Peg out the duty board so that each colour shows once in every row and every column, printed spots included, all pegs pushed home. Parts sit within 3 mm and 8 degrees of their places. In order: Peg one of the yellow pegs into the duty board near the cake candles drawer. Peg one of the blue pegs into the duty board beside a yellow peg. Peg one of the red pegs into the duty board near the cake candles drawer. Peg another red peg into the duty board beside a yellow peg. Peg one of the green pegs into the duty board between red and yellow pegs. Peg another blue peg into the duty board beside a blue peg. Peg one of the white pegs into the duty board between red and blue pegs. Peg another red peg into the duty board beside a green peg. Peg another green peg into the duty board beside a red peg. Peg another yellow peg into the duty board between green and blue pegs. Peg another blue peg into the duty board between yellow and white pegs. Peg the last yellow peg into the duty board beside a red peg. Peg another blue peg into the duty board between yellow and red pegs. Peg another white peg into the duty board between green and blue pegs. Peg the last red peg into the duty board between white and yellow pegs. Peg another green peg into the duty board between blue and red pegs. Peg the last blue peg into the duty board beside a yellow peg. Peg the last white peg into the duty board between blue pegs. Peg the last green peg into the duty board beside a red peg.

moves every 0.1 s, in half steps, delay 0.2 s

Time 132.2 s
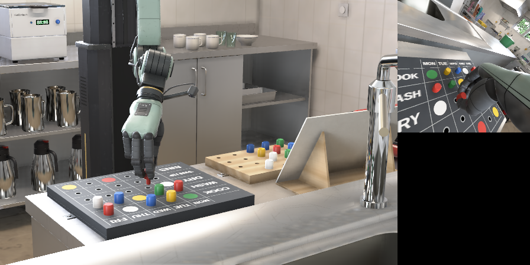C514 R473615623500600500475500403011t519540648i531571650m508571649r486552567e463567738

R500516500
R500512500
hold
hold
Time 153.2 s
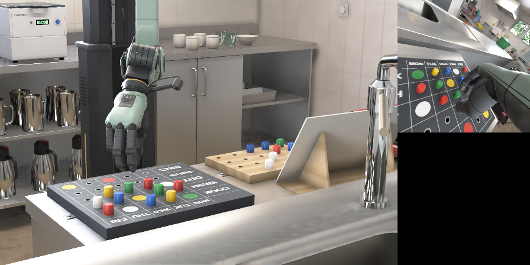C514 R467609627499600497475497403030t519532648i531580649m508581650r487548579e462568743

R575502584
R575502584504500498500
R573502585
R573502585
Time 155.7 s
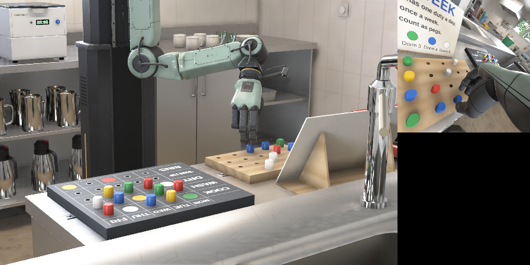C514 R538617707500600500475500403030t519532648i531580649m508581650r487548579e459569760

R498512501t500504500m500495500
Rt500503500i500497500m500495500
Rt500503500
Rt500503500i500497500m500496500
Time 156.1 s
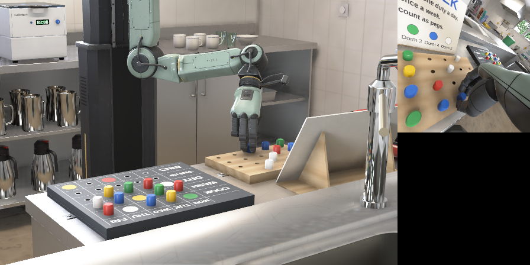C514 R538621707500600500475500403021t519536648i531577649m508576650r487548579e458569760

Rt500503500i500497500m500495500
Rt500499500i500497501m501500500
Ri500497501
Ri500495500
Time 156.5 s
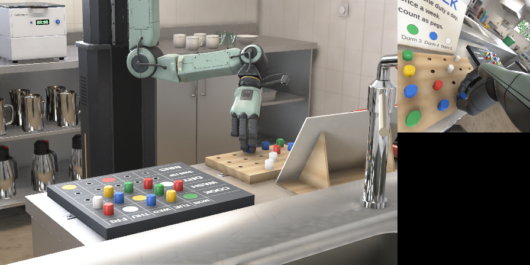C514 R538621707500600500475500403015t520538649i531574650m508572650r487548579e458569760

Rt500506499i499498499m500496499
Rt501515497i499496498m499492498r500501497
Rt502515496r500500496
R500498500t502515496i499494498m499493497
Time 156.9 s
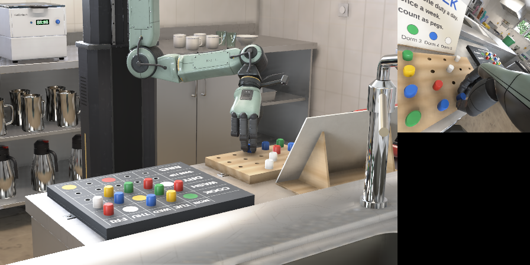C514 R538621707500600500475500403015t519538649i531572650m509571650r487548579e458569760

R502492499t501515495i498492497m500492496r500500497
R502482499r500500497
R500468500m500493497r500500497
R496456497r500501497
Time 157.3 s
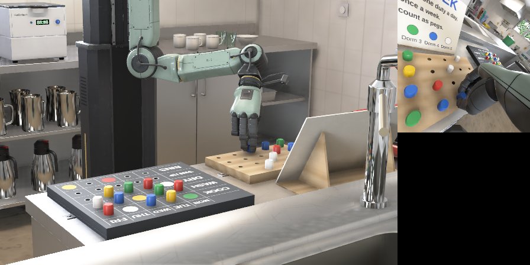C514 R538620707500600500475500403012t520540648i531572650m508570650r487548575e459569760

R485450483r500501497
R470448465
R449462444r500501497
R435480429t501516495i499491497m499492496
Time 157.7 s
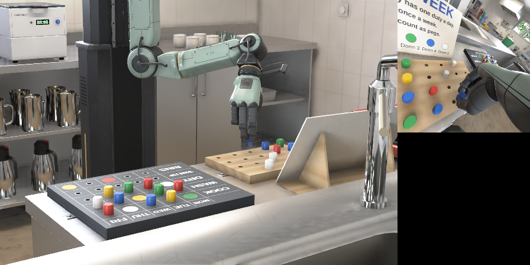C514 R536610705501600500475500403012t520540648i531572650m508570650r487549571e458569761

R428492423t501518494i498490497m499491496r500501498
R427498421t501521493i498489496m500490495r500502499
R427500421
R429500421
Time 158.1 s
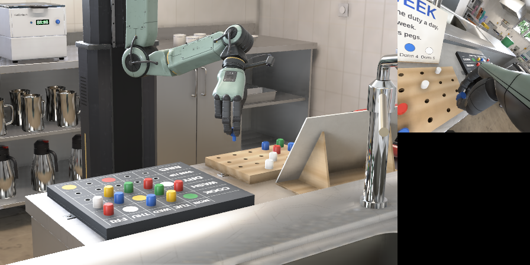C514 R521605689501600501475501403011t520540648i531572650m507570649r486550568e454569764

R429500421
R429502421
R429500421
R429500421
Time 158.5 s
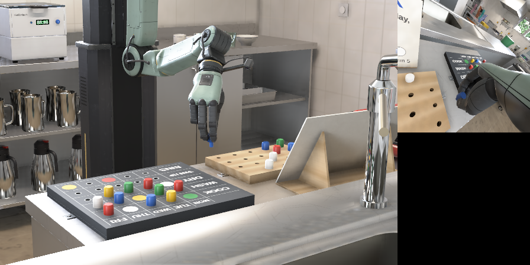C514 R505605672501600501475502403011t520540648i531572649m508570649r486552568e456569766

R429502421
R429500421
R429500421
R428500419
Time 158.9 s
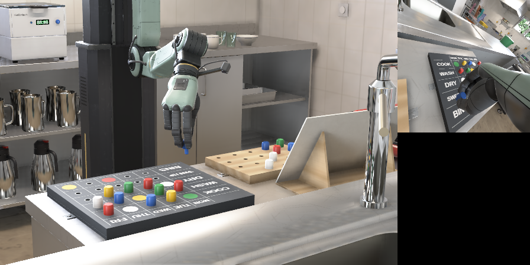C514 R490605654501600501475501403011t520540648i531572649m508570649r486552568e460569760

R428500419
R428500419
R429500421
R429500421
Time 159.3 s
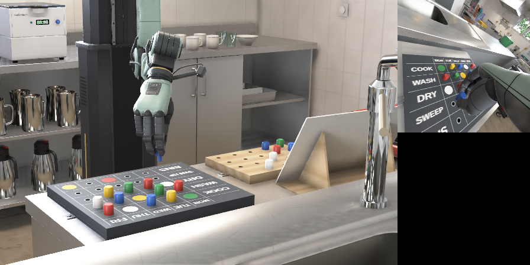C514 R474605637501600501475501403011t520540648i531572649m508570649r486552568e462568747

R428500419
R428502419
R429504421
R431508424
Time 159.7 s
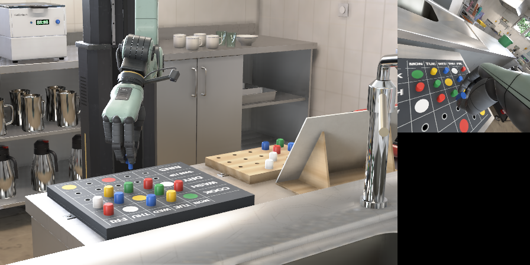C514 R458605619501600501475501403011t520540648i531572649m508570649r486552568e460565731

R442520433
R454534444
R474538468
R490532487
